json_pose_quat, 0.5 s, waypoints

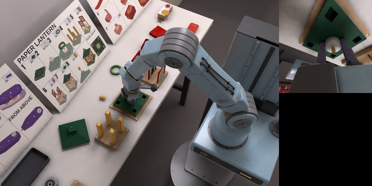R 149 -412 887, 0 0 -100, -64 -77 0, 36. Camera 749 -24 1989, -49 -29 -82, -51 86 0
{"arm": {"position": [0.149, -0.412, 0.887], "rotation": [0.000, 0.939, -0.343, 0.003], "gripper": 0.036}}

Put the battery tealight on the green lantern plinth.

{"arm": {"position": [0.149, -0.412, 0.886], "gripper": 0.049}}
